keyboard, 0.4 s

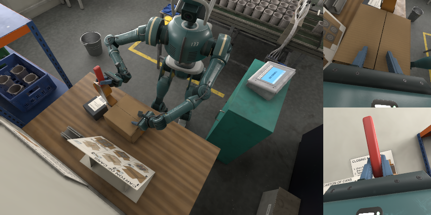R -306 769 632, -53 -54 -65, -79 4 62, 22. L -108 949 496, -65 63 42, 55 1 84, 50. Base. Camera 1099, 4 85 52, 100 -4 0

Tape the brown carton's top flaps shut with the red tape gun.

R> d21 r11 s16 i4 j5 x21
